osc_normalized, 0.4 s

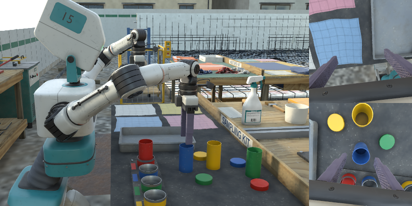R 489 -179 133, -1 0 -100, 0 -100 0, 76. L 348 293 228, 0 0 -100, 0 -100 0, 128. Base. Camera 232 -1326 558, 12 96 -24, 99 -12 0

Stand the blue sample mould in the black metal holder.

[0.006, -0.003, -0.063, 0.000, 0.000, 0.000, -0.18, 0.000, 0.000, 0.000, 0.000, 0.000, 0.000, -1.00, 0.000, 0.000, 0.000]
